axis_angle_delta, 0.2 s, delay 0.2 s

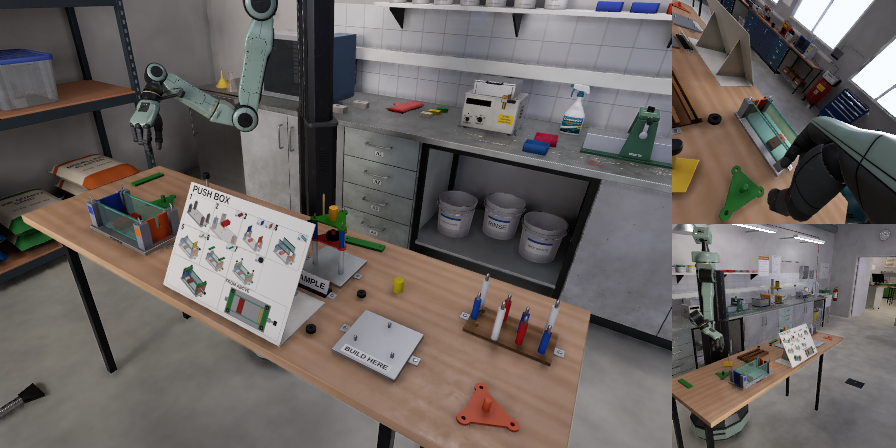R 502 95 209, 0 0 -100, 42 91 1, 21, tips 19 27 148, 20 83 150, 8 52 89, -13 48 79. Base. Camera 260 1666 734, -24 -84 -49, -96 26 2

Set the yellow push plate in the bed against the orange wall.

position: 0.0 0.0 0.0; rotation: -0.54 0.80 -0.27 0.1; gripper: 2.2; thumb: 0.0 0.0 0.0; index: 0.0 0.2 0.0; middle: 0.0 0.0 0.1; ring: 0.0 0.0 0.1
base: -4.3 -0.1 2.3
